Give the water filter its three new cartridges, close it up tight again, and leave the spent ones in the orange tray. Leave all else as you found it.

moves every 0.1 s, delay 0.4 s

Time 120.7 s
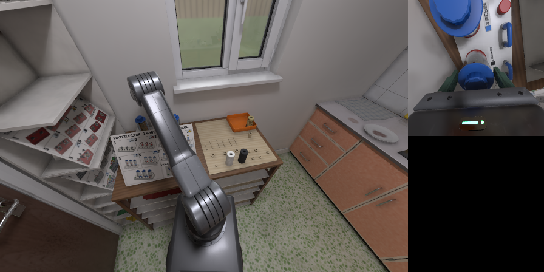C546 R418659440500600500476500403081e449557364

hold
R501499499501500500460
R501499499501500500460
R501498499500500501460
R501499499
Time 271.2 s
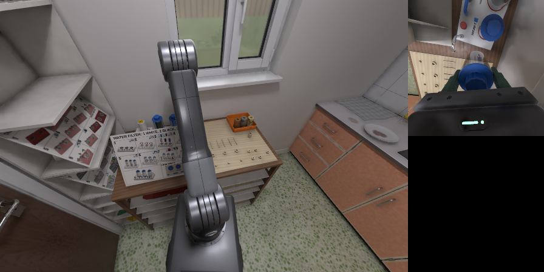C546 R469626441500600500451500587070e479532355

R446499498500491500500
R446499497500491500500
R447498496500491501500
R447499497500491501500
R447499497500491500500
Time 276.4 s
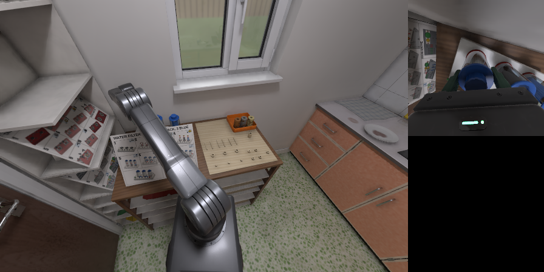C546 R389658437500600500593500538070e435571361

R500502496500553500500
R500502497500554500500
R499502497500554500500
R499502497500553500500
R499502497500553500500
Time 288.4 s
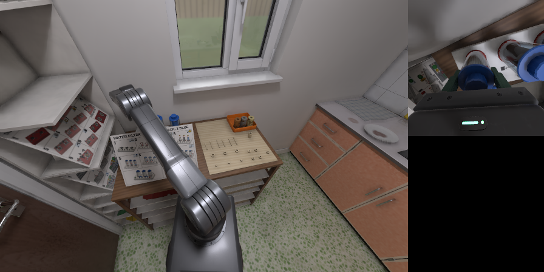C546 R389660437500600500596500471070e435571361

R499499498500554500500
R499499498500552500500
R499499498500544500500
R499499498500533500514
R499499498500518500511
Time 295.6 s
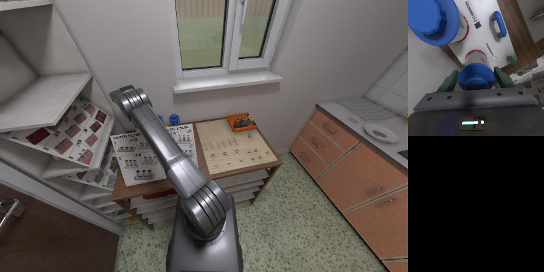C546 R389661437500600500466500406084e435572362

hold
R501498499500484500500
R501498499500467500500
R501499499500456500500
R501499499500450500500
R501499499500447500500
R501499499500446500500
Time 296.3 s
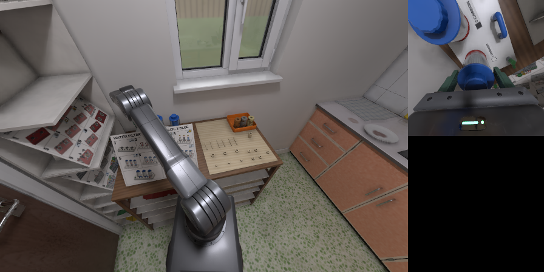C546 R389661437500600500475500403081e435572362

R501499499500446500500
R501498499500446500500
R501498499500446500500
R500499499500446500500
R500499499500446500500
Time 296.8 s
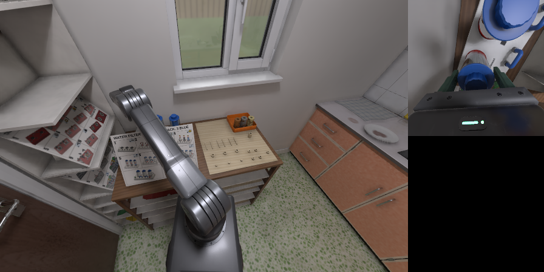C546 R389661437500600500571500429081e435572362

R501499499500446500500
R501498499500447500500
R501498499500447500500
R501499499500446500500
R501499499500446500500
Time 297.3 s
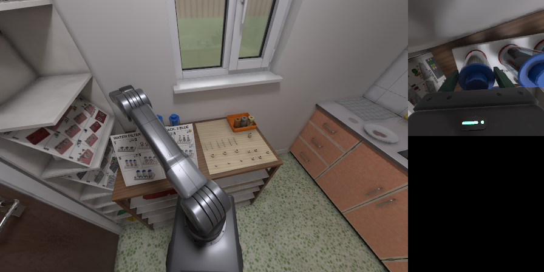C546 R389660437500600500597500524081e435572362

R501499499500446500500
R501499499500448500500
R501499499500457500500
R501499499500468500500
R501498499500482500500
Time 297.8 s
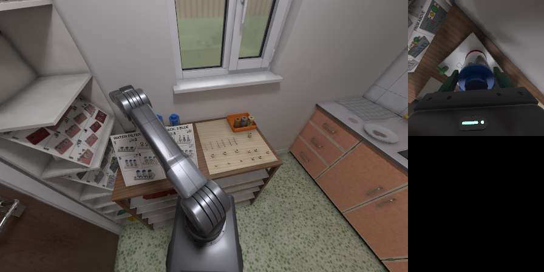C546 R389660437500600500531500595081e435572362

hold
R501499499
R501499499500500500460
R501499499500500500460
R501499499500500500460
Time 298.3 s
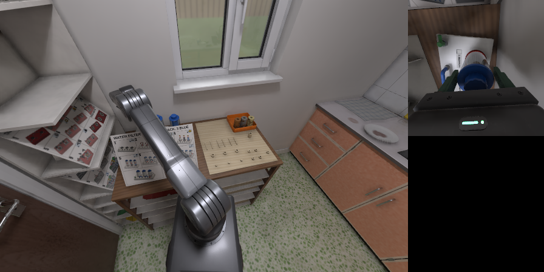C546 R389660437500600500471500596081e435572362

hold
hold
R501499499501500500490
R501499499501503500490
R501499500501516501490
R501499500501530500500
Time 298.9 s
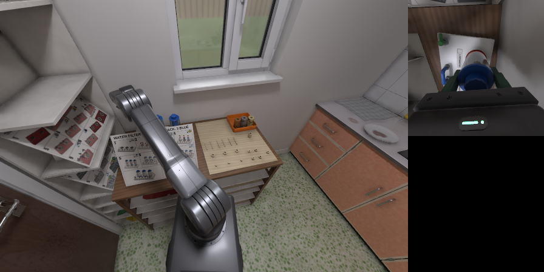C546 R389660437501600500471501596071e435572362

R501499499501542500500
R501499499501550500500
R501499499501552500500
R501499499501552500500
R501499499501553500500
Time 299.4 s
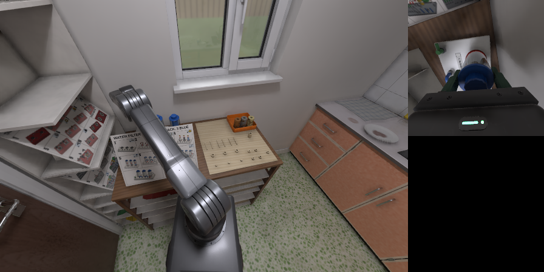C546 R389660437500600500512500599071e435572362

R501499499501553500500
R501499499501553499500
R501499499500553499500
R500499499500553499500
R500499499500552499500
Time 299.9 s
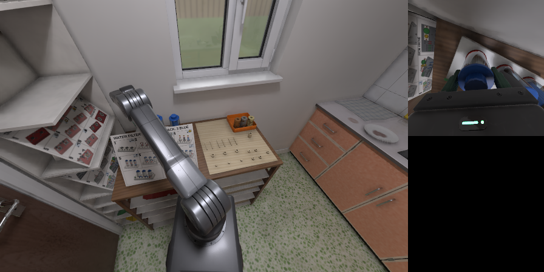C546 R389661437500600499590500544071e435572362

R500499499500552499500
R500499499500551499500
R500499499500544499500
R500499499500536499500
R500499499500530499500
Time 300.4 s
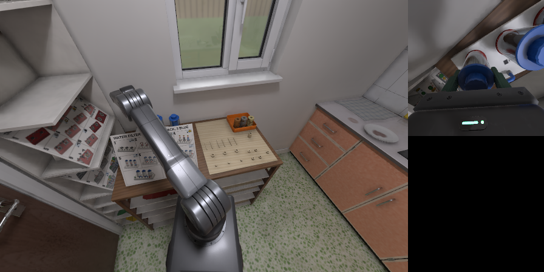C546 R389661437500600500585500448071e435572362

R500499499500527500500
R499499499500524500500
R500499499500521500500
R500499499500518501500
R501499499500515500500
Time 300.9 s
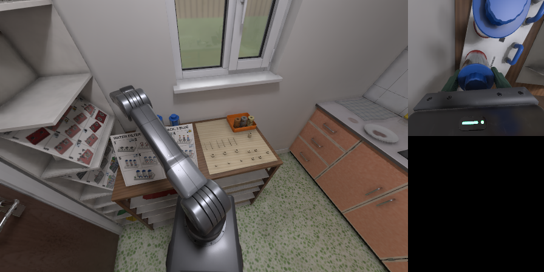C546 R389661437500600500536500407071e435572362

R501499499500511500500
hold
hold
R501499499500504500535
hold
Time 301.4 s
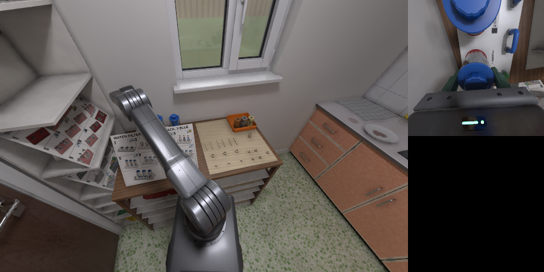C546 R389661437500600500512500401071e435572362

hold
hold
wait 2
R501497499
R501488499
R501476499
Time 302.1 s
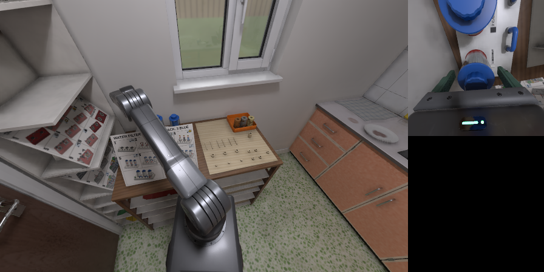C546 R389661437500600500509500400106e435572362

R501462499
R501454498500500500504
R503455492
R505460484
R507466472
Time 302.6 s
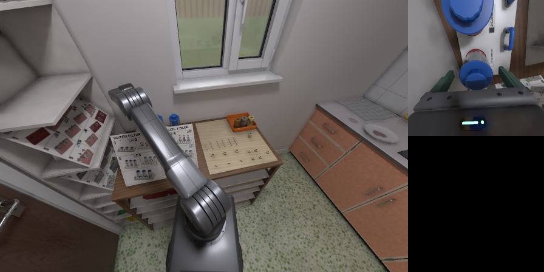C546 R389656437500600500508500400106e435570361

R509472463
R509479466
R507485476
R503493488
hold
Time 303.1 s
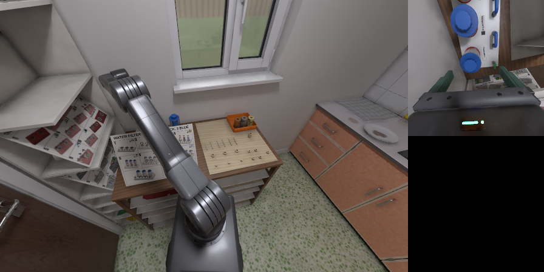C546 R390634430500600500508500400110e440555354

hold
hold
hold
hold
hold
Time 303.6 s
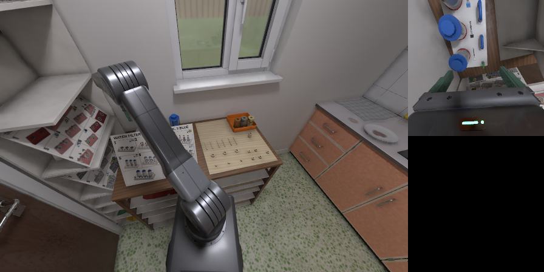C546 R393628420500600500508500400110e443544346

hold
hold
hold
hold
hold
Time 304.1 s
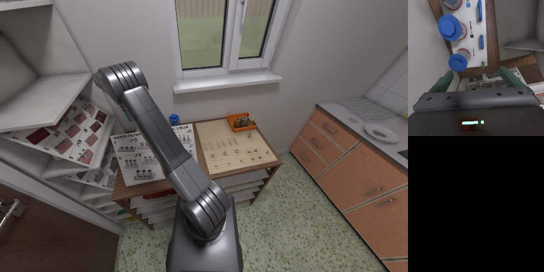C546 R393628420500600500508500400110e443544346

hold
hold
hold
hold
hold
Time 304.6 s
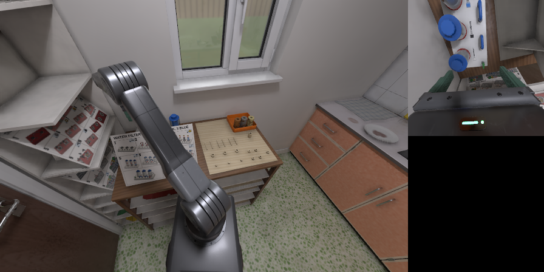C546 R393628420500600500508500400110e443544346

done
